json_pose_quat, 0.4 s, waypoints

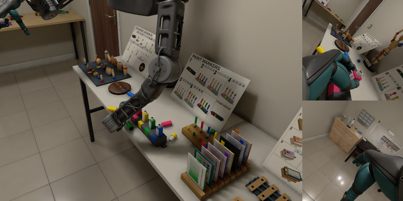R 511 -141 1303, 0 0 -100, 100 0 0, 96, tips 15 -12 123, 23 106 124, 6 106 125, -10 40 66. L 87 96 895, -95 17 -27, 17 99 4, 18, tips 16 -29 124, 25 -61 126, 6 -62 125, -10 -43 55. Base. Camera 727 874 1585, -58 -61 -54, -73 68 1
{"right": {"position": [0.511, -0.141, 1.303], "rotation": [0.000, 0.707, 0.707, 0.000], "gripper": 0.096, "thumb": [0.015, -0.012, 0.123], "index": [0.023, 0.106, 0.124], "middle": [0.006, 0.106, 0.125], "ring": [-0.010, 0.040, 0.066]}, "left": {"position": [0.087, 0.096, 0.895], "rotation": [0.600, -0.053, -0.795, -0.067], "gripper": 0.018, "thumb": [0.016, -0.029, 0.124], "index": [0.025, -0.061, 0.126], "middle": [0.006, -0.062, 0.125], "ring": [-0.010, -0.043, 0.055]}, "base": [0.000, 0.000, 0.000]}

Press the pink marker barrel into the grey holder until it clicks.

{"right": {"position": [0.511, -0.142, 1.303], "middle": [0.005, 0.106, 0.125]}, "left": {"position": [0.086, 0.101, 0.883], "rotation": [0.597, -0.059, -0.798, -0.058], "gripper": 0.004, "thumb": [0.018, -0.055, 0.115], "index": [0.021, -0.045, 0.120], "middle": [0.006, -0.051, 0.120], "ring": [-0.010, -0.042, 0.057]}}
